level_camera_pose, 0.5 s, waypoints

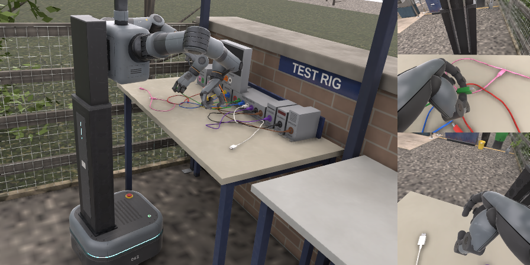R 110 577 1555, 33 88 -34, -88 15 -45, 18, tips 17 23 108, 26 71 109, 6 44 75, -13 40 67. L -75 658 2006, -29 90 32, 54 -12 83, 0, tips 16 -35 107, 25 -54 109, 6 -46 63, -14 -43 56. Base. Camera 1568, 3 41 91, 100 -7 0
R528644639533588466412515455018t500500500i500500500m500500500r500500500 L481664751471590532554488583000t500500500i500500500m500500500r500500500 B500500500

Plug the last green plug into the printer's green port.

L479665771475589538566486574000t503492496i499508494r500500501
